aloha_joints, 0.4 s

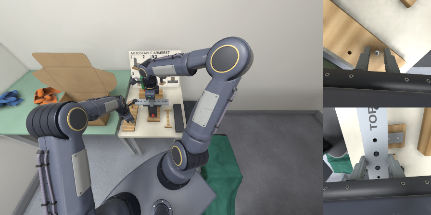R joints 20 15 25 107 -29 65 -35, 410 -255 182, 0 0 -100, 80 -60 0, 43. L joints -39 64 -10 80 0 43 -59, 472 -115 21, -1 -16 -99, -100 5 0, 28. Torso joints 467. Base. Camera 32 -46 697, 48 -36 -80, -60 -80 0
[-0.678, 1.109, -0.175, 1.397, 0.002, 0.755, -1.032, 0.26, 0.358, 0.258, 0.444, 1.860, -0.511, 1.134, -0.613, 0.39, 0.467, 0.000, 0.000, 0.000]

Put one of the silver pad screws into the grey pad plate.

[-0.678, 1.110, -0.175, 1.395, 0.002, 0.758, -1.032, 0.00, 0.359, 0.259, 0.443, 1.860, -0.509, 1.134, -0.614, 0.30, 0.467, 0.000, 0.000, 0.000]
